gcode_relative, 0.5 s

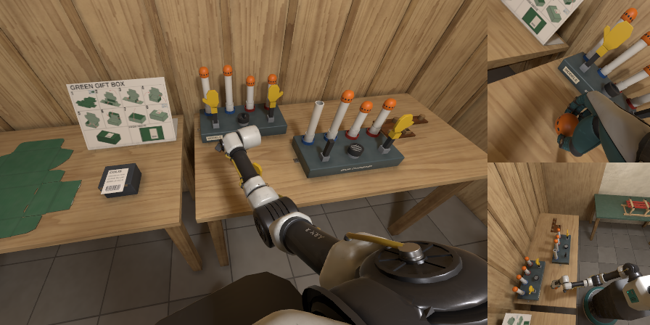R 640 -262 60, 0 0 -100, 100 -3 0, 38, tips 15 20 124, 21 73 125, 4 72 125, -12 67 122, -28 69 109. Base. Head -25 48. Camera 67 -37 721, 60 -28 -75, -42 -91 0

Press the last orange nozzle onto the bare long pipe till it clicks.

G91 G1 X-11.5 Y-79.3 Z88.8 A0.0 B-0.2 C-7.4 S22.5
M100 (thumb) 0.6 2.8 0.1
